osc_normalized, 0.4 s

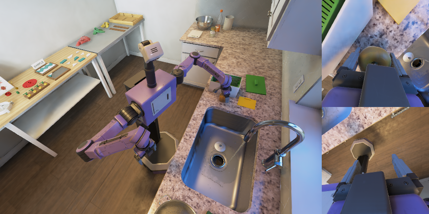R 323 -335 1160, 0 0 -100, 0 -100 0, 94. L 391 514 962, 17 17 -97, 71 -70 0, 82. Base. Camera 639 -480 1945, -48 43 -76, 73 68 -7

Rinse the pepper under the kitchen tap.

[0.000, 0.000, 0.000, 0.000, 0.000, 0.000, -1.00, 0.000, 0.000, -0.001, 0.000, 0.000, 0.000, -0.54, 0.000, 0.000, 0.000]
